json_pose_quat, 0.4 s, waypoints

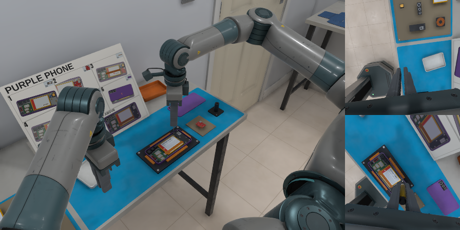R 558 58 930, 1 0 -100, 70 -71 0, 14. L 476 391 976, 0 0 -100, 100 0 0, 9. Base. Camera 83 537 1545, 53 -53 -66, -70 -71 0
{"right": {"position": [0.558, 0.058, 0.930], "rotation": [0.000, -0.925, -0.379, -0.003], "gripper": 0.014}, "left": {"position": [0.476, 0.391, 0.976], "rotation": [0.000, -0.708, -0.706, 0.001], "gripper": 0.009}, "base": [0.000, 0.000, 0.000]}

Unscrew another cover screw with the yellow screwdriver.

{"right": {"position": [0.559, 0.058, 0.930], "rotation": [0.000, -0.926, -0.378, 0.000], "gripper": 0.000}, "left": {"position": [0.476, 0.391, 0.975], "gripper": 0.010}}
